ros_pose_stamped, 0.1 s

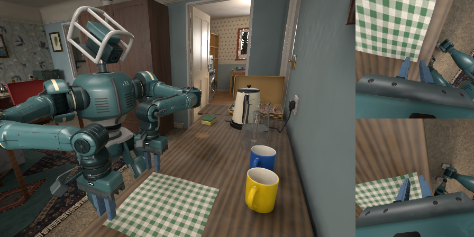R 538 -224 34, 1 0 -100, -91 -42 -1, 25. L 445 -19 32, -1 1 -100, -91 -41 0, 25. Base. Camera 954 -315 413, -73 60 -32, 65 76 -4
right_pose: {position: {x: 0.5376, y: -0.2239, z: 0.0335}, orientation: {x: -0.844, y: 0.537, z: -0.004, w: 0.004}}
right_gripper: {position: 0.0252}
left_pose: {position: {x: 0.4450, y: -0.0188, z: 0.0325}, orientation: {x: -0.841, y: 0.541, z: 0.004, w: 0.001}}
left_gripper: {position: 0.0250}
base: {forward: 0.0000, left: 0.0000, turn_left: 0.000}

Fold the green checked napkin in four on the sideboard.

right_pose: {position: {x: 0.5375, y: -0.2239, z: 0.0120}, orientation: {x: -0.843, y: 0.537, z: -0.005, w: 0.005}}
left_pose: {position: {x: 0.4448, y: -0.0186, z: 0.0115}, orientation: {x: -0.841, y: 0.541, z: 0.003, w: 0.001}}
base: {forward: 0.0000, left: 0.0002, turn_left: 0.000}
